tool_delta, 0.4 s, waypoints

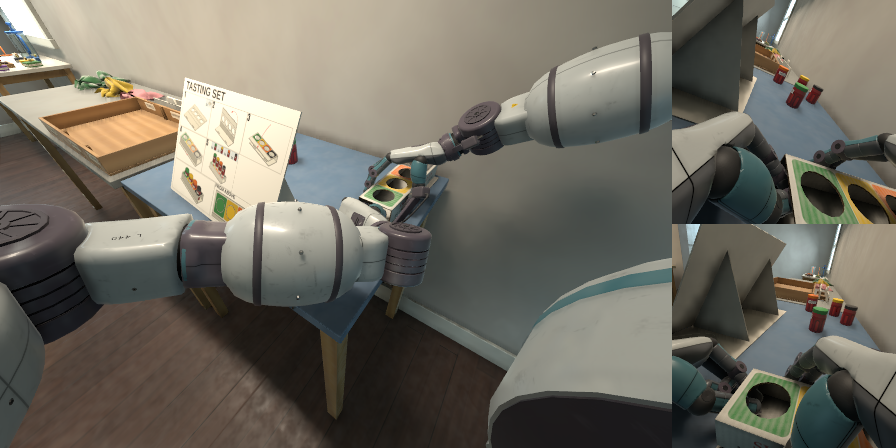R 136 377 525, -35 90 -25, -79 -14 60, 90, tips 21 5 153, 31 115 155, 6 114 155. L 87 393 490, 37 53 76, 90 1 -44, 0, tips 27 -49 152, 26 -65 153, 9 -55 86. Base. Head -40 42. Camera 408, 0 67 74, 100 0 0

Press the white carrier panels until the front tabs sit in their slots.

R497500502500500500485t499507500i500493501m500497500 L501501492500497500506t493510501i497488502m500500506 B500500500
